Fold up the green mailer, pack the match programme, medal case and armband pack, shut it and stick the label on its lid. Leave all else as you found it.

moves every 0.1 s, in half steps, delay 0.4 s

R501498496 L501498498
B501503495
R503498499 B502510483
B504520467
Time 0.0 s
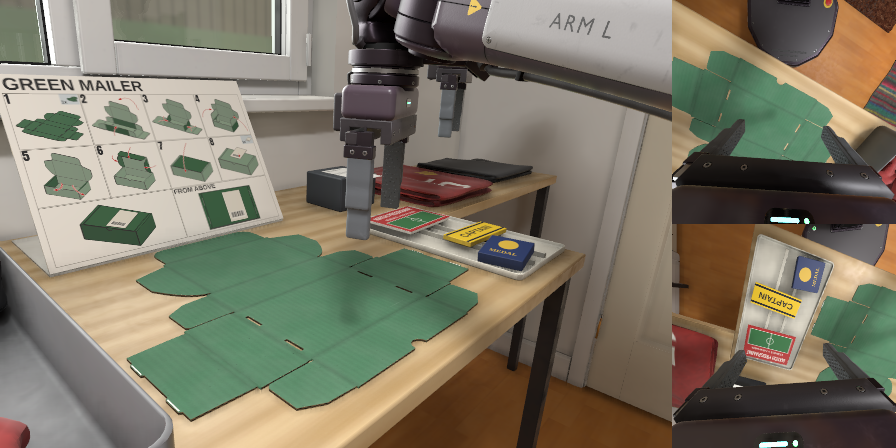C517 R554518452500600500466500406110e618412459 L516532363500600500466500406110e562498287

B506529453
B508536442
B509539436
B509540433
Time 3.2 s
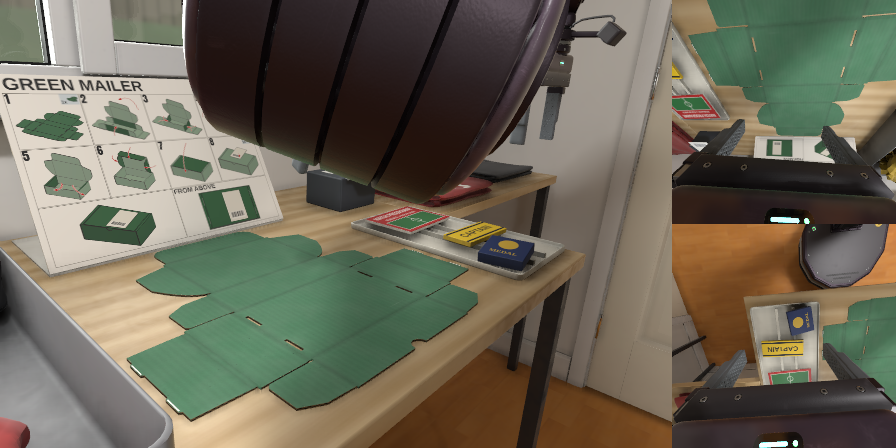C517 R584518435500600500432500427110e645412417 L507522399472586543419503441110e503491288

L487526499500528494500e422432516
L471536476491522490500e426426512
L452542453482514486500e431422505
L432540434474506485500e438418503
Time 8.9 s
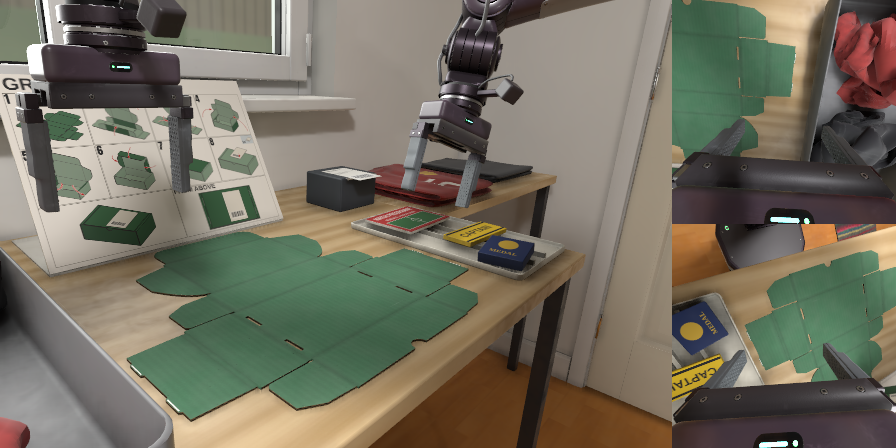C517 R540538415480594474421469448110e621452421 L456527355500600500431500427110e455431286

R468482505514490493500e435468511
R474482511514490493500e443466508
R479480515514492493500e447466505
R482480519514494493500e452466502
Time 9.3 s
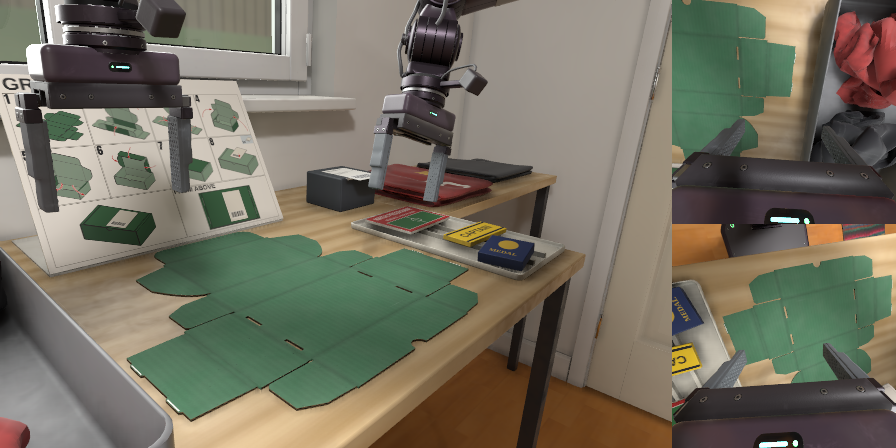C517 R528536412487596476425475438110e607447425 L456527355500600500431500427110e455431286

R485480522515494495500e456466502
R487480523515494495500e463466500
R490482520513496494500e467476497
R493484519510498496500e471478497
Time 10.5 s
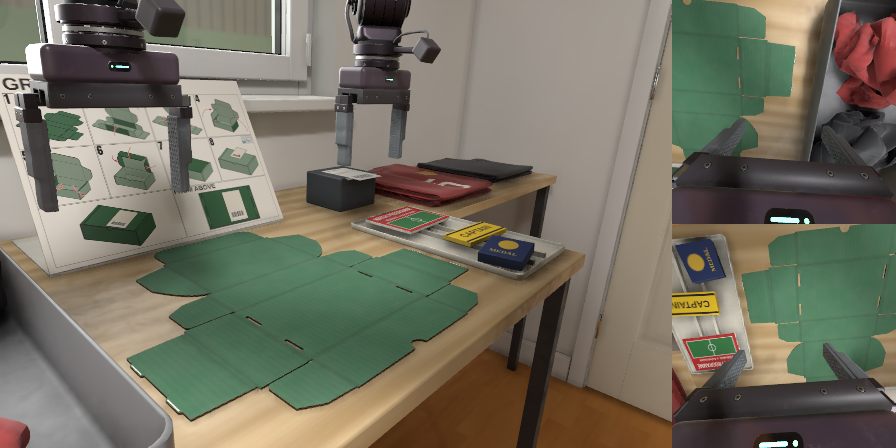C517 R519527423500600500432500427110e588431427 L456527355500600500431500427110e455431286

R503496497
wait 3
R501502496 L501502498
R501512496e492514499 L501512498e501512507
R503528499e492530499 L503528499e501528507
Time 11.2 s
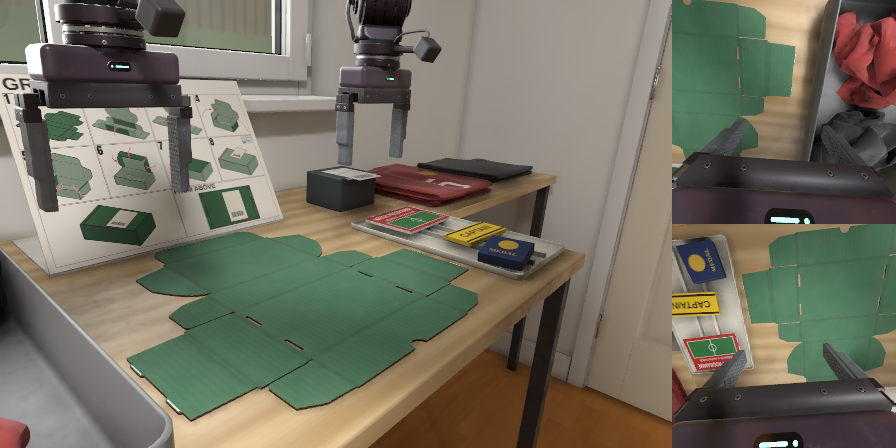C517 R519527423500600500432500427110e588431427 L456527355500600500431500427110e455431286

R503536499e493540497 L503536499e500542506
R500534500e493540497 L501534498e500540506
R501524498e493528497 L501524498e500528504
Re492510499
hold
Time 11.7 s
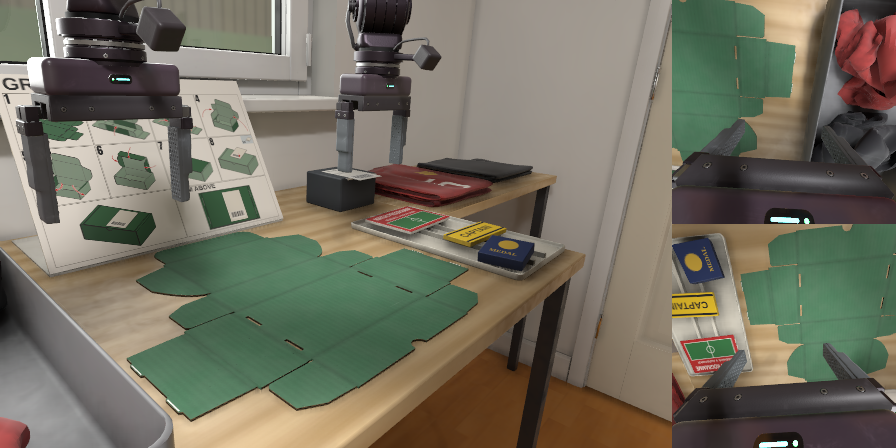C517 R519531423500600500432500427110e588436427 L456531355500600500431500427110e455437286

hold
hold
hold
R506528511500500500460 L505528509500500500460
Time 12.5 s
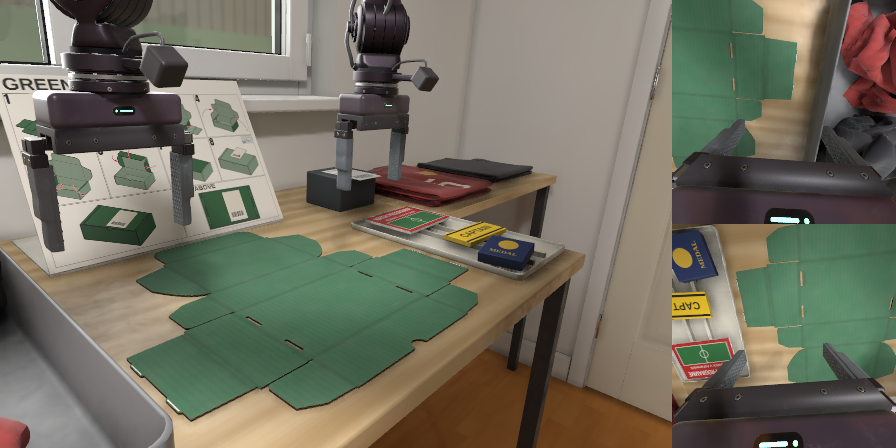C517 R519536423500600500432500427110e588441427 L456536356500600500431500427110e456442287

R510556523502500501460 L510556523500500500460
R507534514502502501460 L507534514502500501460
R503508503500502500460 L503508503502500501460
R501498496500500500461 L501498498502500501460
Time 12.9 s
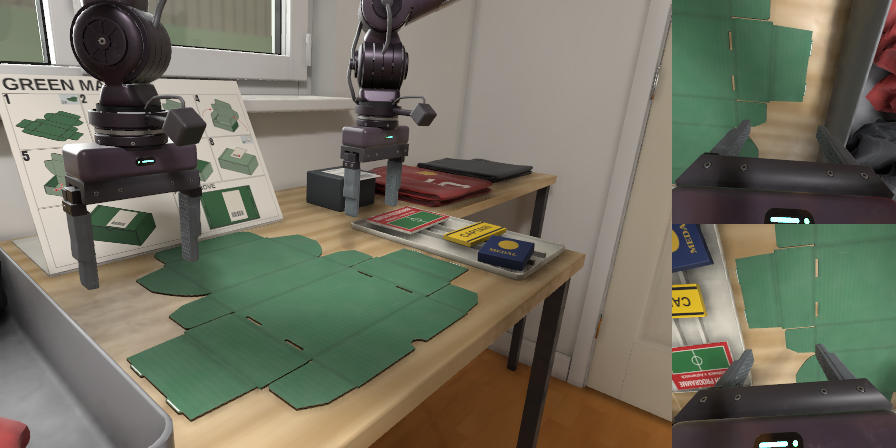C517 R521551429500600500432500427074e587447425 L458551362500600499432500427080e460449297

L501498496500500500470
R501498498 L501498496500500500500
hold
hold
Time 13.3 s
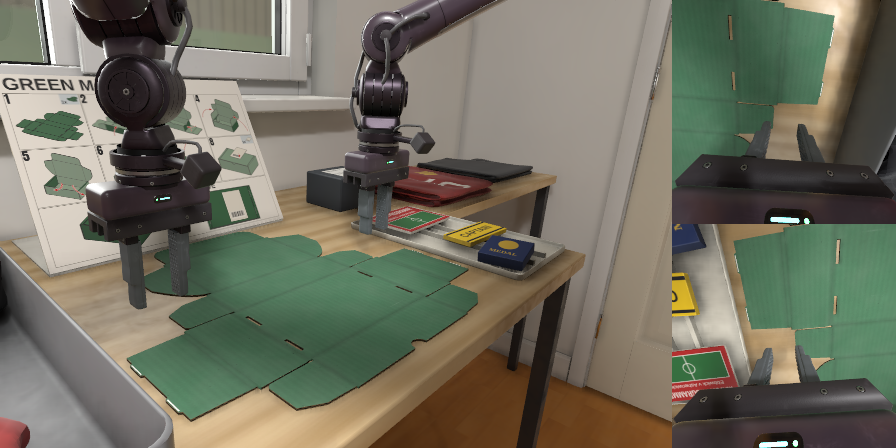C517 R522557432500600500431500428017e586449424 L459557365500600500432500427023e461452299

hold
hold
hold
R501522498 L501524496
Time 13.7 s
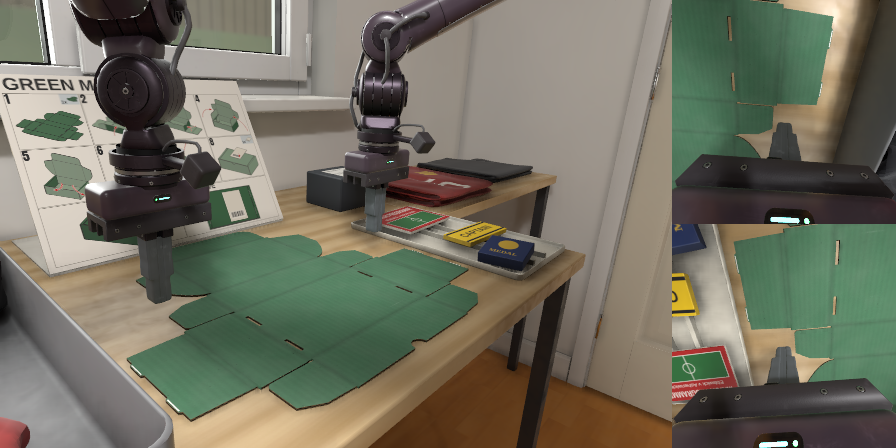C517 R522557432500600500431500427000e586449424 L459557364500600500432500427000e461452299

R501546498 L501548496
R500546496500498500500 L503546497500498500500
R498532495 L504532501
R499516493 L506516500
R499504493 L506502500
R494500489 L509500506
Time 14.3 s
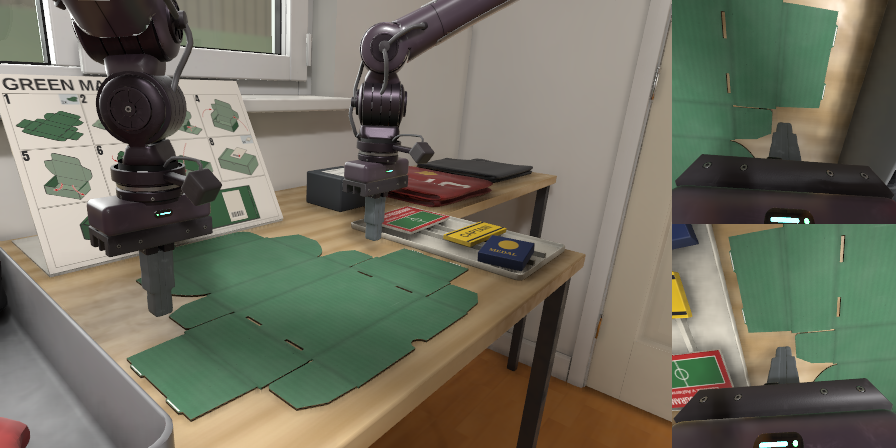C517 R522564432501600500431500427000e583454422 L459564364500600500432500427000e464456301

R491500486 L510500508
L508500507
R496500490 L504500500
R494498478 L496500483
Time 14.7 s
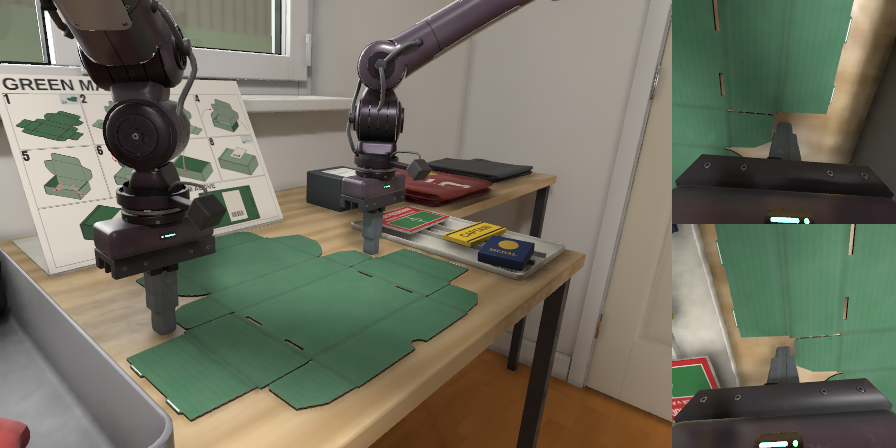C517 R522567431500600500432500427000e582455421 L460567365500600500432500426000e465457302

R488498461 L489498463
R483498450e483502493 L486498454500502500500e485490473
R485496451 L487496458
R491490468 L493490476
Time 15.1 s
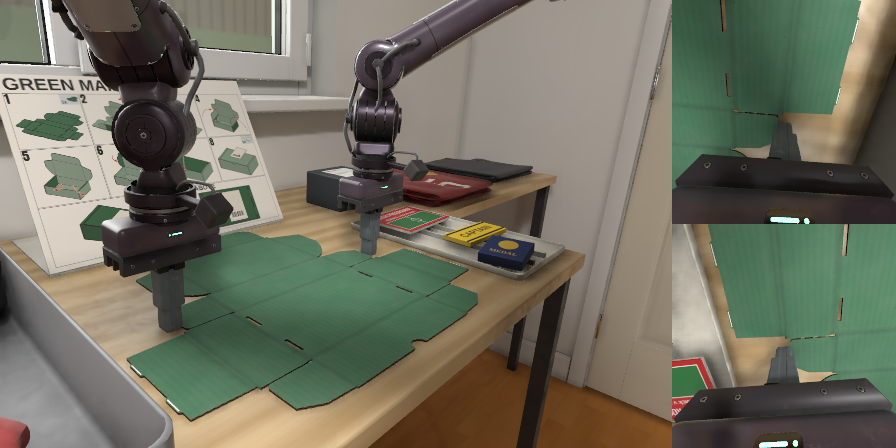C517 R521567430501600501432501427000e581455421 L461567366500600500432500426000e465457302

R494480487 L501480496
R494468493499502502500 L508468507
R491458490 L514458514
R486456481 L520454519
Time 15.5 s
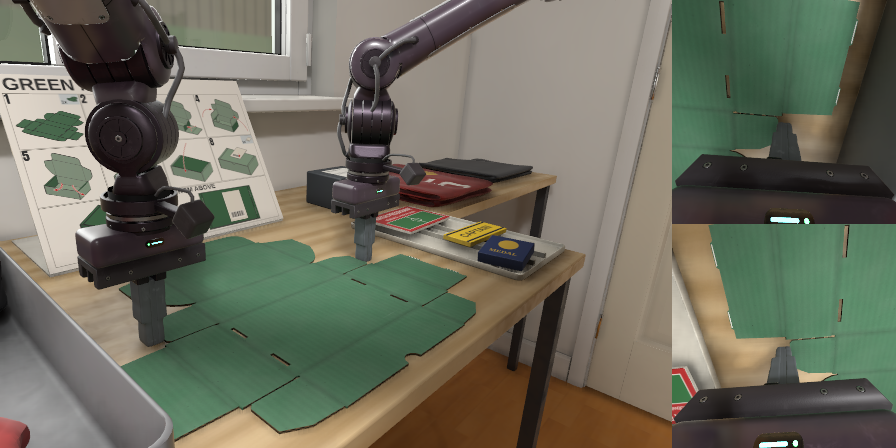C517 R518566421501600500432501427000e579455420 L458567357500600500432500427000e461455295

R485460479 L520460519
R504482501 L499484497
R528510528 L474510473
R528536528e506510500 L474536473
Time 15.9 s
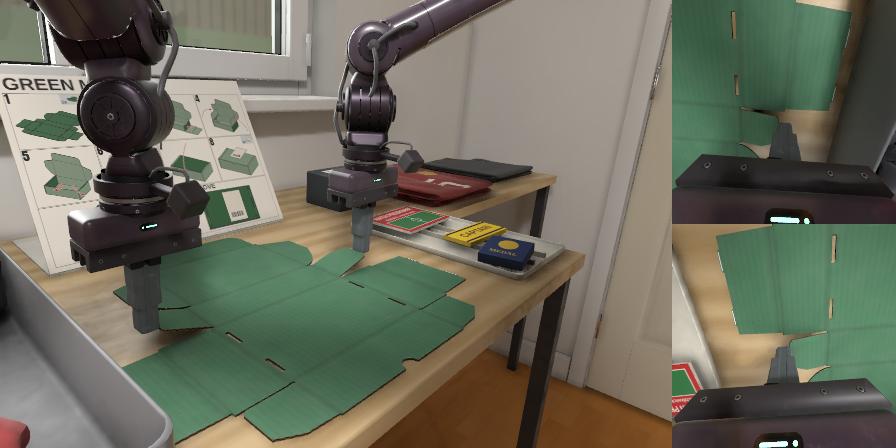C517 R516560419500600501431501427000e580452422 L459560358499600499432499427000e460452294

R513552511 L493552486e510522513
R500540496 L504540500
R492516488 L511514511
R491486486 L515488512
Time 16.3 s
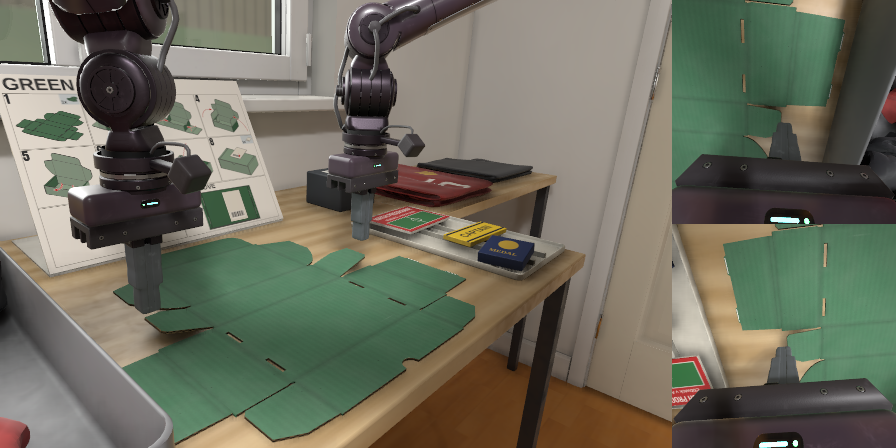C517 R518558422500600500431500427000e582452423 L456558356500600500432500427000e459453292

R491466486 L513466511
R489460485 L515460512
R484464481 L517464516
R479472477 L522472521
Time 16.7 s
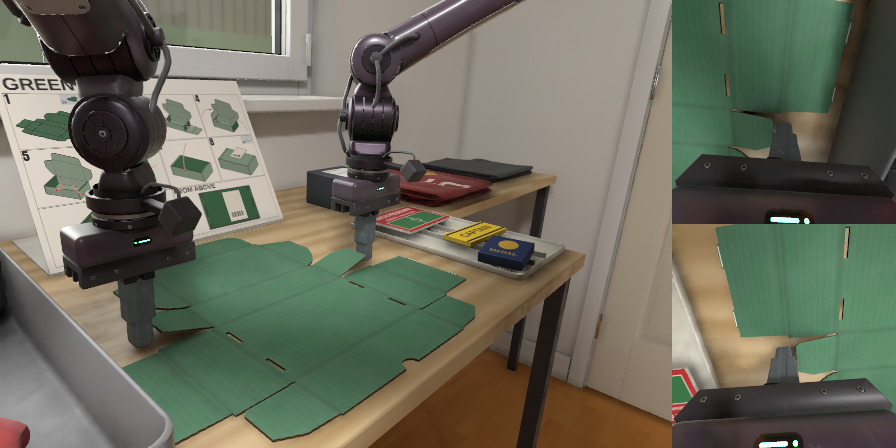C517 R517565421500600500431500427000e580454421 L458565357500600500432500427000e461455295

R477480471 L525480525
R471492465 L533492530
R468504461497500501500 L537504536503500497500
R466502461489500511500 L537504536511500489500
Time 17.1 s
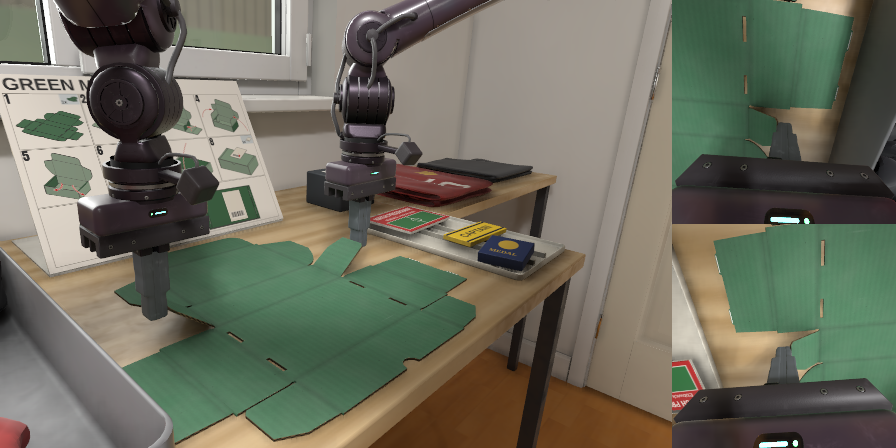C517 R514557418500600500431500427000e579452421 L460557360500600500432500427000e460452296

R466498461479500520500 L537500536521500480500e498508488
R470508462473500524500 L536508534527500476500
R472522463473500526500e522524500 L535520531527500474500
R478530474473500526500 L525530523527500474500
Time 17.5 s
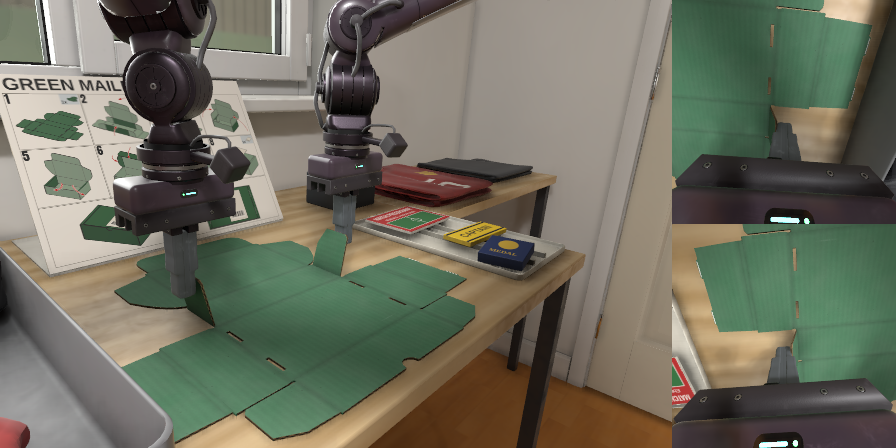C517 R507556410499600498431498427000e575453419 L467556368502600502432503427000e462453300

R485532483475500525500 L515532517526500478500
R494528493485500516500 L506528507516500487500
R501520498 L503520499
R503510499 L501510498
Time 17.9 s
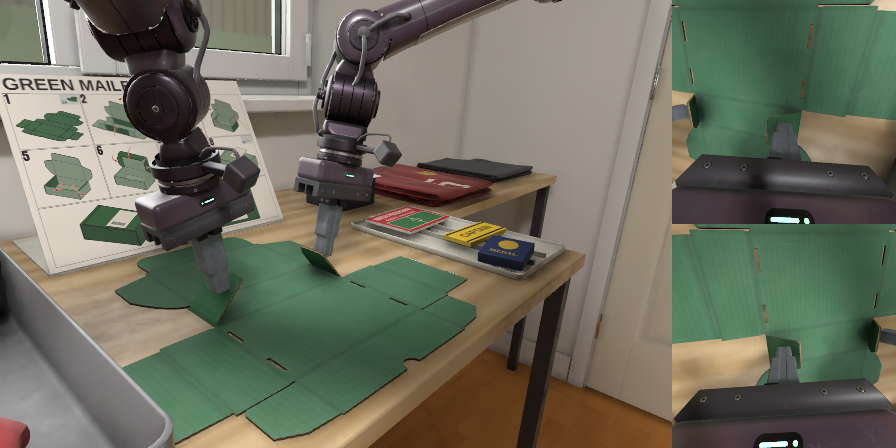C517 R500559402481596479434472430000e580458420 L475560375520596520435529430000e462458294

R504500500503502497500 L501502496497498501500
R506476502511500487500 L500476496487498510500
R510444506521500478500 L494446489477500521500
R525424525527500476500 L477424471475500525500
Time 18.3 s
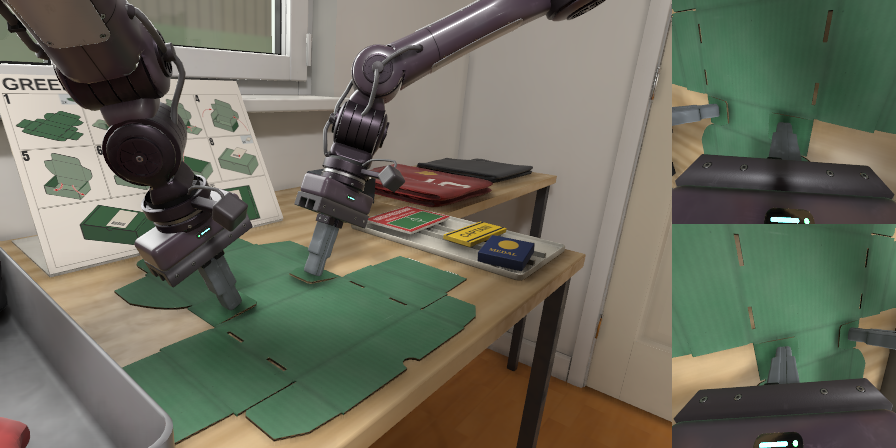C517 R499564401472591470438459434000e583462419 L476564377528591530437541434000e463462292

R545422544529500475500e486440514 L459422451473500526500e484440513
R550440548527500474500e482448508 L454440447473500526500e492446520
R548464541525500475500e477466499 L462464448473500524500
R565488511517500485500 L495486436483500515500
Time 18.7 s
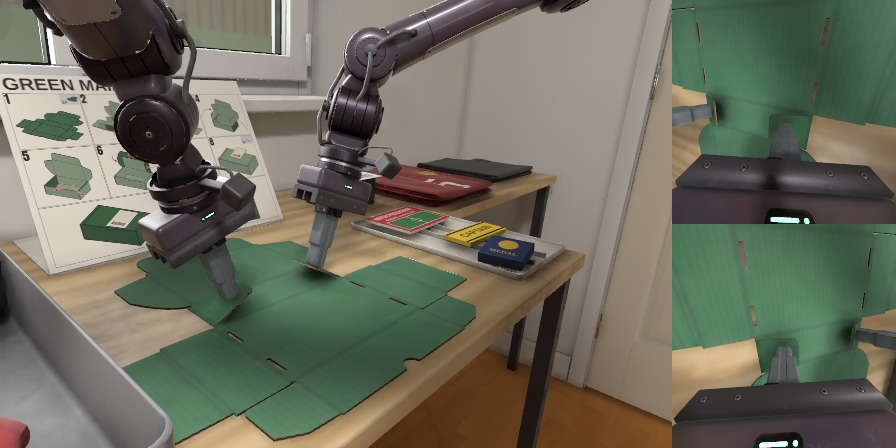C517 R500557403482596480434473430000e580455421 L475557375519596519434527430000e461455294

R580500478507500494500 L529500421
R590502463 L545504414
R589502460 L547504413
R588506464e560500511 L545506414e492498445
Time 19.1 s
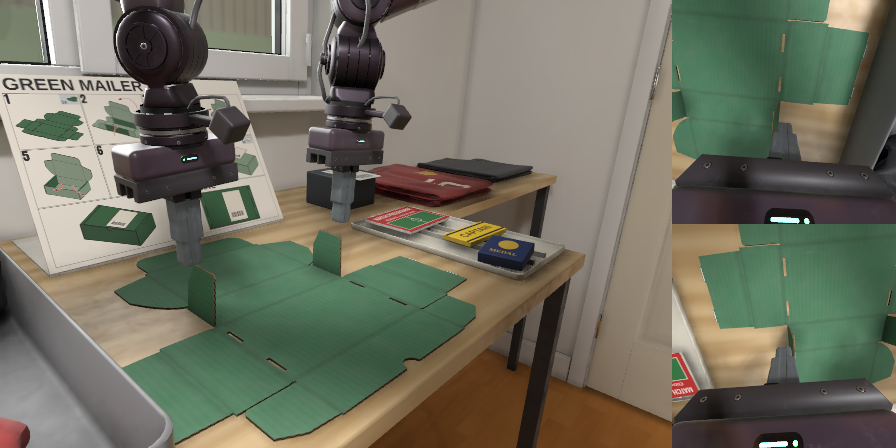C517 R511546412499600499431498427000e581447423 L466546364501600501432502427000e458447294

R585510465e559500508 L543508418
R577518464e551508503 L542518426
R571530462e541514499 L544530432
R562544462e529518497 L543544442
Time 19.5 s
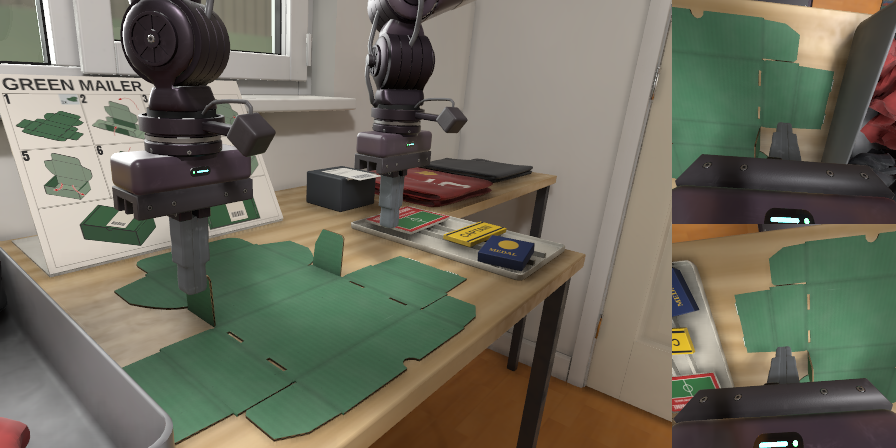C517 R530547404500600501431500427000e595448427 L475547345500600501432500427000e455447279

R551550464 L541552452
R529532477 L524534471
R510510491
R503500499
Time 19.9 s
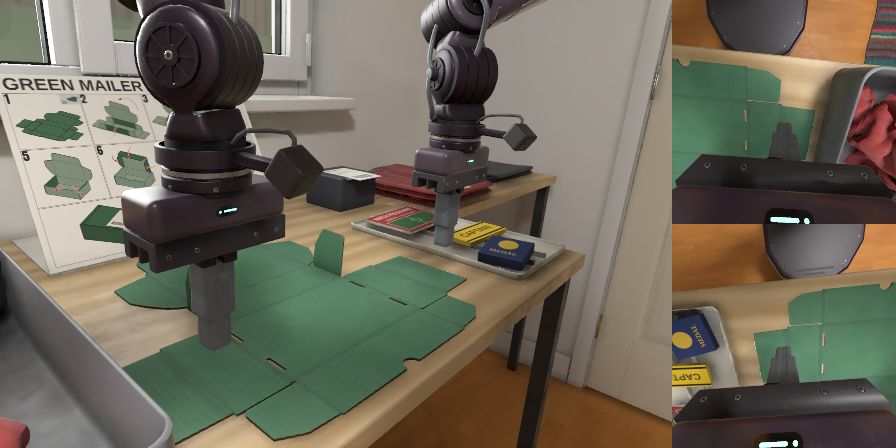C517 R547553396500600500431500427000e606450427 L485553329500600500432500427000e456450269

hold
hold
hold
L502498501
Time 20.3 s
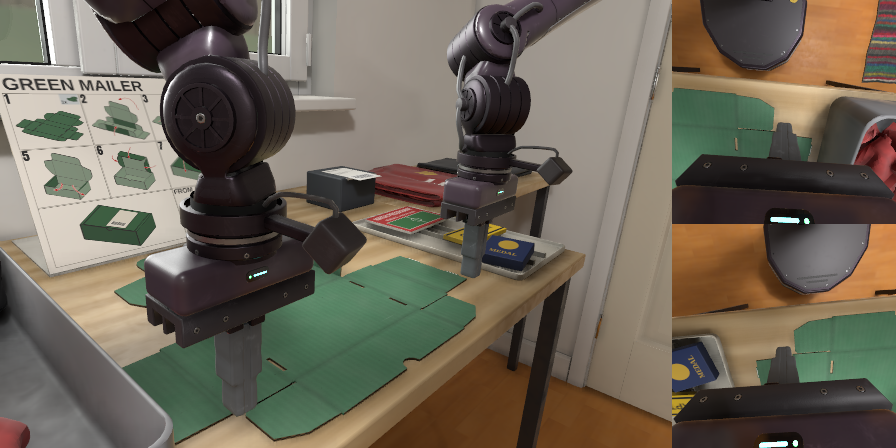C517 R552559392500600500431500427000e607452426 L489559324500600500432500427000e456453268

hold
L502498501
hold
hold
hold
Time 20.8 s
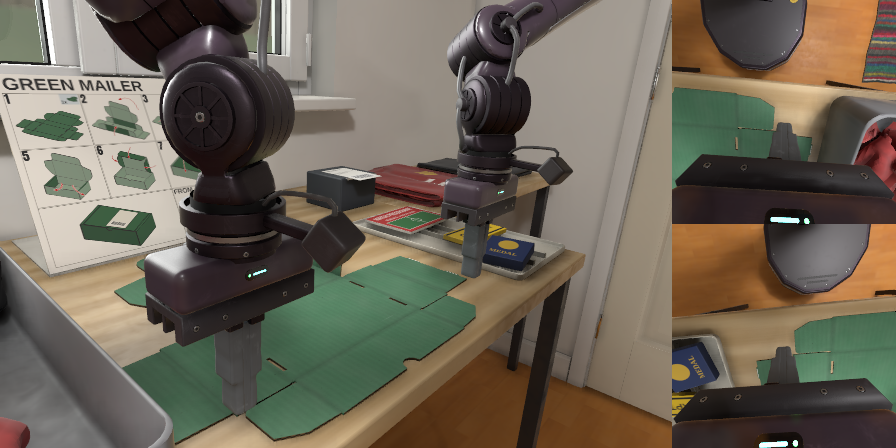C517 R552558392500600500431500427000e607452426 L489558325500600500432500427000e456453268

R501520498 L501520498
R501538498 L499538497500502500500
R500540496 L500540500
R498530495 L502530501
R498516495 L506518500
R498504495 L507504503
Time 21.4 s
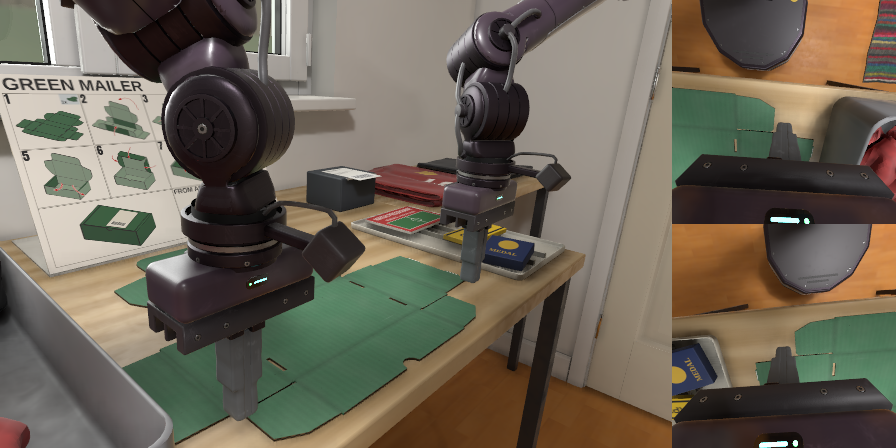C517 R552563392500600500431500427000e606455426 L489563325500600500432500427000e457455269

R494502489 L508502507
R489502485 L511502511
hold
R493500491 L504500501
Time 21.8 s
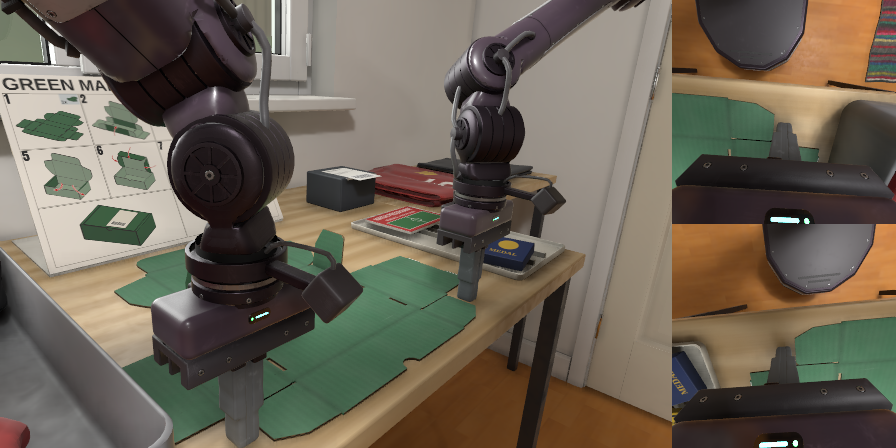C517 R552567391500600501431501427000e605457425 L489567325500600500431500427000e458457270

R496492494 L504492501
R496482494 L505482504
R493466491 L510468508
R489458485e491482505 L515458512
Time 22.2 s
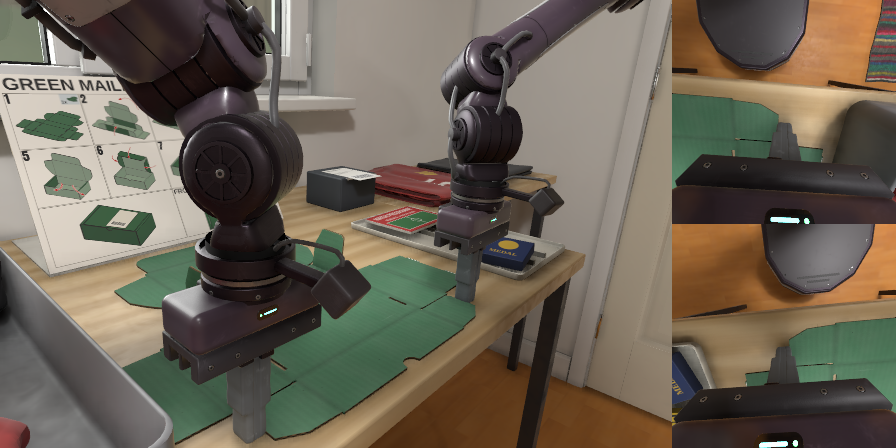C517 R550567390501600501431501427000e603457425 L490567326500600500431500427000e458458272

R483456478e481482505 L520454519
R481460477 L520460519e496486520
R501482498 L501484498e497486497
R525510525 L476512473
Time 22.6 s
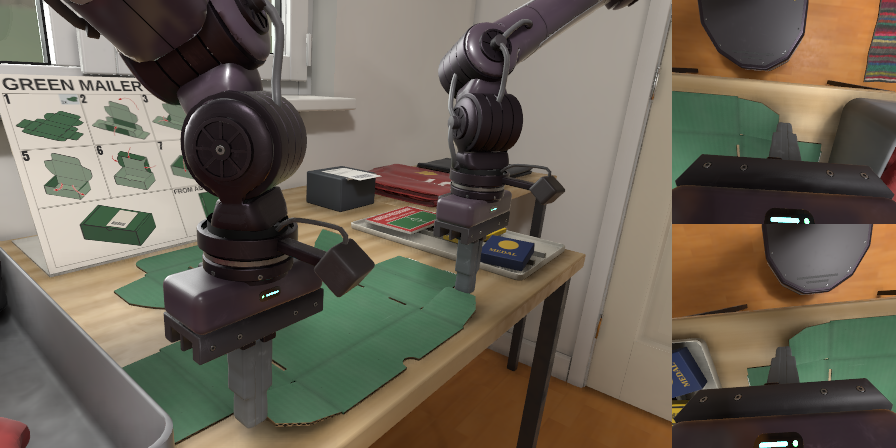C517 R550561389501600501431501427000e603455425 L491561327499600499432499427000e457455272

R526538526 L477536471
R513552510 L491550486
R500540496 L502540501
R489516489 L511516511
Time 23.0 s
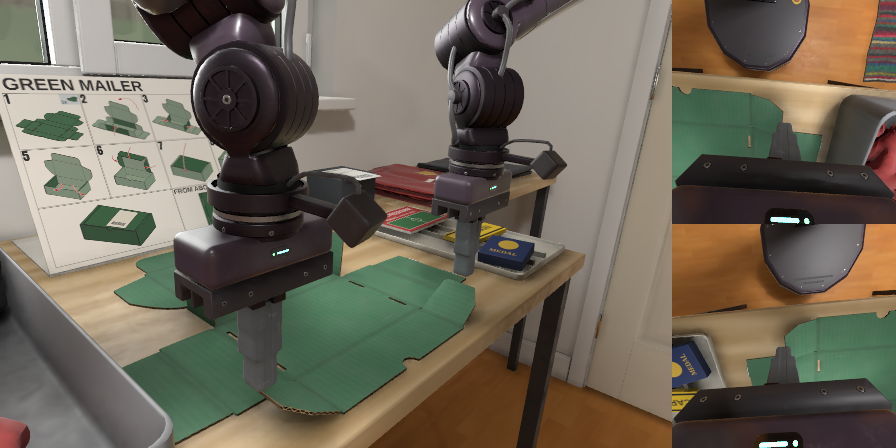C517 R550558390501600500431501427000e604453426 L490558327500600500431500427000e456453270

R488486487 L513488511
R491466486 L513468510
R488460482 L516460515
R484464481 L519464518500500500500
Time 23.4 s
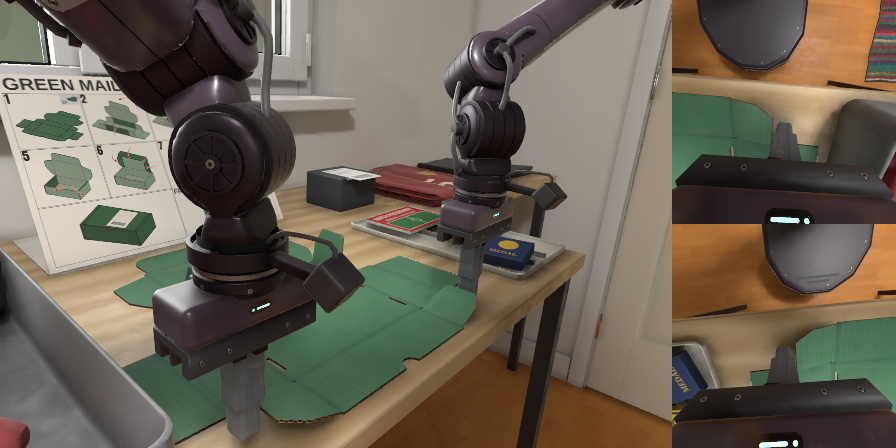C517 R550566390500600500431500427000e604457425 L490566326500600500431500427000e458457271

R481472477 L522472521e498494532
R478482474e464498499 L525482525e500496539
R470494467 L531494532
R466502461497500501500 L535502536503500499500
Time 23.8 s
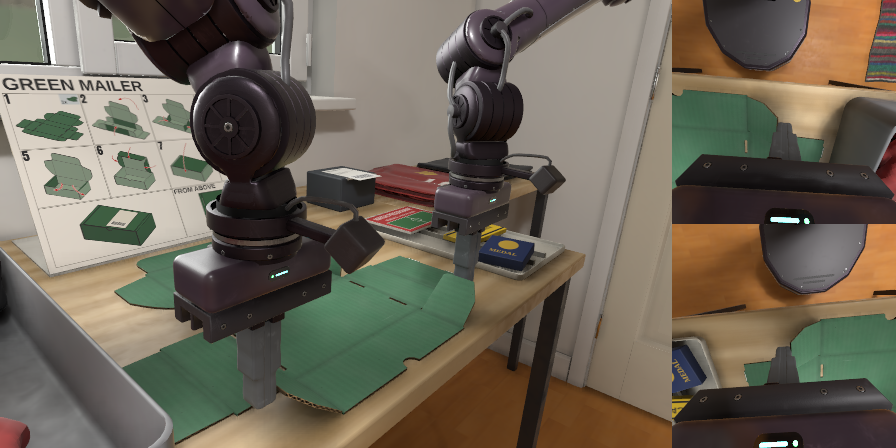C517 R547558387500600500431500427000e601455425 L493558329500600500431500427000e457455273

R466500461489500511500 L535500536511500489500
R468500461479500522500 L538498534521500480500
R468510461473500524500 L538508534527500476500
R469522464473500526500 L534522533527500474500
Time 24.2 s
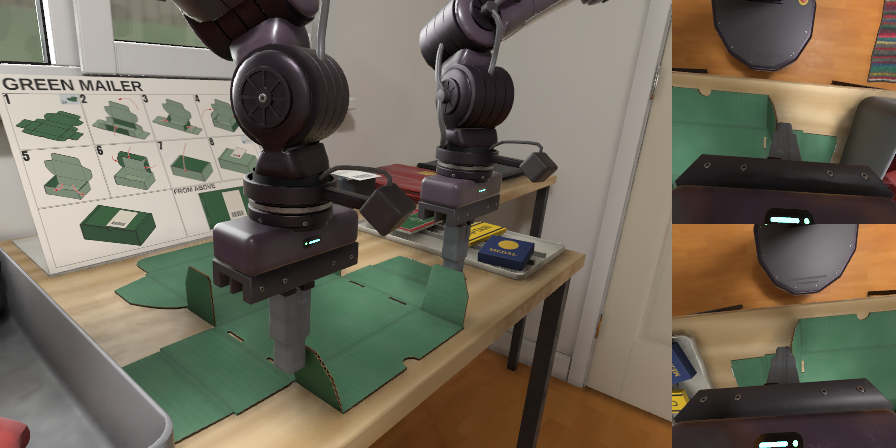C517 R541556380500600499431500427000e593456424 L499556336501600501431501427000e458456282

R476530473473500526500 L525532525527500474500
R486532486475500525500e543512495 L514534514526500478500
R494526493485502516500 L504528506516500487500
R501520498 L500520500
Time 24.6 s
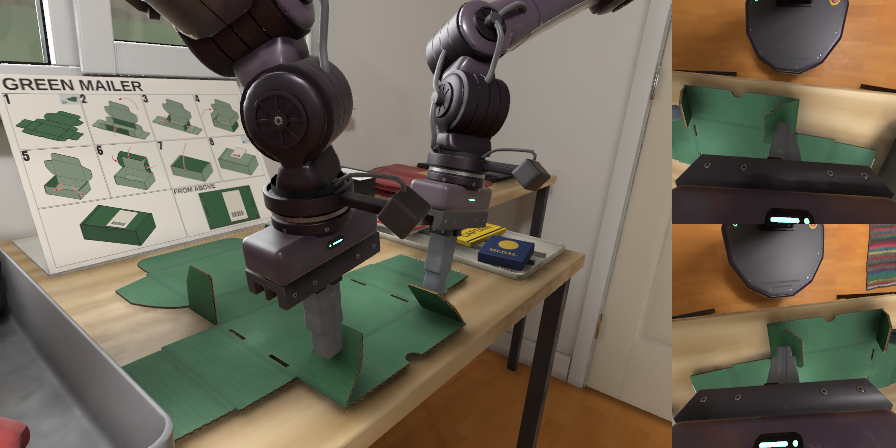C517 R534559372483597481433475430000e601459424 L507559344518597518434525429000e459460274

R503512499 L501512498
R502504501503500499500 L501502498
R504478501511500487500 L500476496487500510500e492486525
R510446508521500478500 L494446489477500521500e486470546
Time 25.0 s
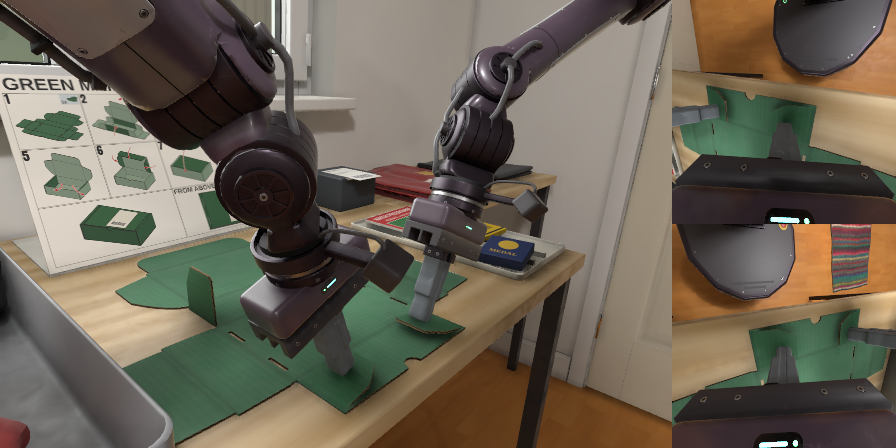C517 R531564370472591470437459434000e607462423 L509564346528591529437541434000e460463268

R526426527527500476500 L474426473475500525500e484458539
R545424544527500474500 L459426451473500526500e485454526
R550442548527500474500 L455444445473500526500e490460530
R545466544527500476500 L458464453475500525500
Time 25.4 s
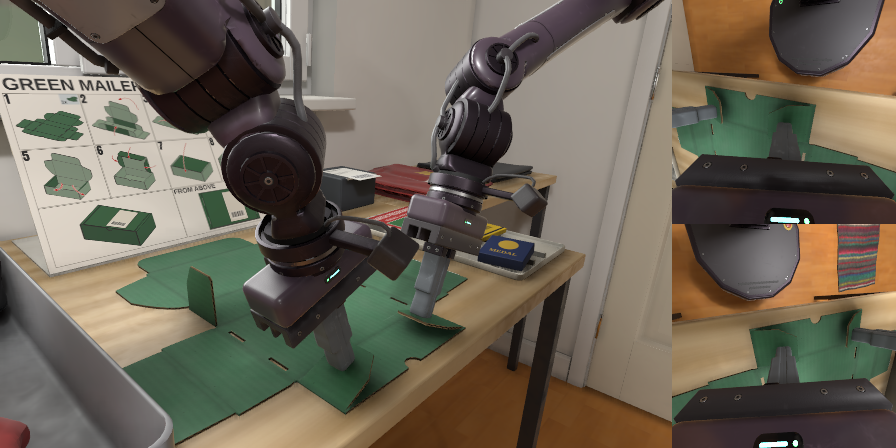C517 R532559371479595478434470431000e603459424 L508559346521595522435530431000e459460273

R528484528517500483500 L474482473483500517500
hold
hold
hold
